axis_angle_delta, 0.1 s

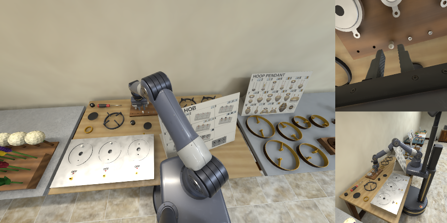R 573 303 78, 0 0 -100, -1 -100 0, 27. Base. Camera 15 148 778, 59 -5 -81, -9 -100 0

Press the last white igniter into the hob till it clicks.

position: -0.1 0.1 -1.6; rotation: -0.86 0.51 0.03 0.1
base: 0.0 0.0 0.0
